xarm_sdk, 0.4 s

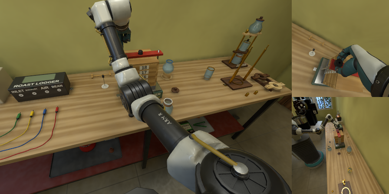R 650 -405 308, 0 0 -100, 82 -57 0, 24, tips 15 26 124, 24 65 125, 6 64 125, -10 43 56, -22 42 51. Base. Head -42 40. Camera 99 -61 602, 51 -51 -69, -67 -74 6
arm.set_servo_cartesian([649.9, -404.8, 308.4, 179.9, 0.2, 55.0])
arm.set_gripper_position(211)
arm.move_thumb(14.7, 25.8, 123.9)
arm.move_index(24.3, 65.1, 125.4)
arm.move_middle(6.4, 64.1, 125.2)
arm.move_ring(-10.1, 42.9, 56.0)
arm.move_little(-22.0, 42.2, 51.0)
base.move(0.0, 0.0, 0.0)
head.move(-42.0, 40.0)

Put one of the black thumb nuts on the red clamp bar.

arm.set_servo_cartesian([647.5, -403.1, 309.1, 179.8, 0.2, 55.0])
arm.set_gripper_position(75)
arm.move_thumb(16.8, 35.8, 121.9)
arm.move_index(23.4, 59.0, 123.9)
arm.move_middle(6.3, 60.7, 124.0)
arm.move_ring(-10.2, 43.1, 55.9)
arm.move_little(-21.4, 41.8, 50.9)
base.move(0.0, -0.1, 0.0)
